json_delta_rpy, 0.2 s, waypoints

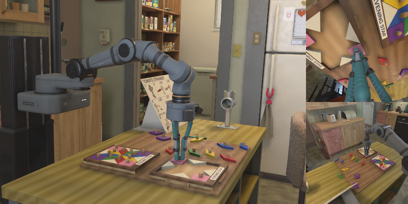R 707 -66 864, 0 1 -100, -97 -26 0, 11. Base. Camera 1115 -1156 1256, -42 89 -17, 90 43 3

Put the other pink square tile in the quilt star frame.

{"arm": {"position": {"x": -0.9, "y": 0.4, "z": 0.0}, "rotation": {"roll": 0.1, "pitch": 0.0, "yaw": 0.0}, "grip": 0.21}, "base": {"forward": 0.0, "left": 0.1, "turn_left": 0.0}}
